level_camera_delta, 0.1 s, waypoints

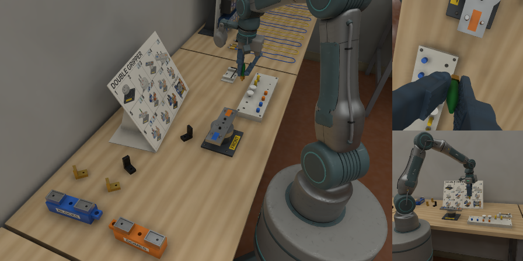R 188 623 1020, 0 100 1, -92 0 39, 10. Base. Camera 1695, 2 67 74, 100 -3 0

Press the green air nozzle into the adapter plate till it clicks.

R465506431500501501490 B500500500
